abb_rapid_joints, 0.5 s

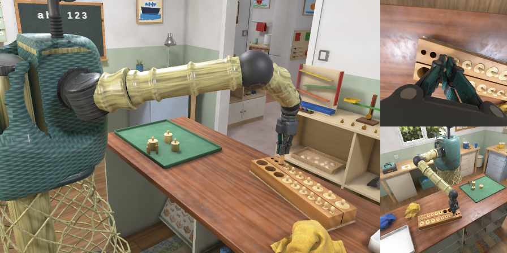R joints 110 44 44 78 -67 -65 35, 848 -430 131, -1 0 -100, -21 -98 1, 5. Torso joints 695. Base. Camera -284 -1191 727, 57 74 -36, 80 -60 3
MoveAbsJ [110.1,44.2,44.4,78.1,-67.3,-65.0,34.8], vmax, fine, tool0;
g_MoveTo 4.9;
Set_torso [695.2];
Set_base [0.0,0.0,0.0];

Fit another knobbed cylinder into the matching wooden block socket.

MoveAbsJ [109.5,44.1,44.2,78.0,-67.3,-64.2,34.8], vmax, fine, tool0;
g_MoveTo 0.0;
